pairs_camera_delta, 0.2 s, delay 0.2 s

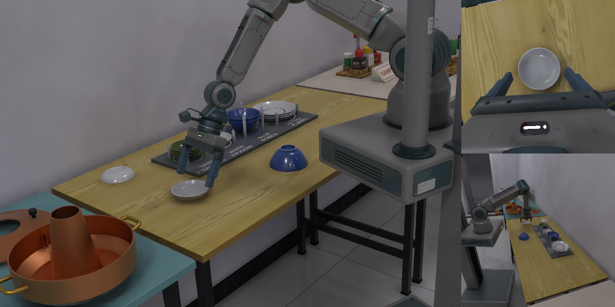R -94 60 1517, -29 95 7, -67 -26 70, 110. Base. Camera 679, -8 -92 -38

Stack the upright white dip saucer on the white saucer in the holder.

position x=-11 y=+3 z=-7 rotation rx=+11.8 ry=+1.3 rz=-13.8 | base forward=+0 left=+0 turn_left=+0.0
